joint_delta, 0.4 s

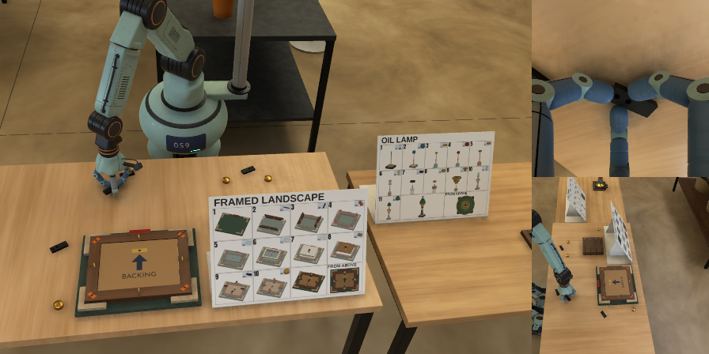R joints 34 27 119 10 28 10, 332 -243 3, 0 0 -100, 60 -80 0, 18, tips 0 -16 131, 16 7 132, -15 7 133. Torso joints 266. Base. Camera 1634 -71 1221, -72 18 -67, 17 98 8

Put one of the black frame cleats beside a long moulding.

R500491500497509501485t500504498i491497495m510497494 B500500500
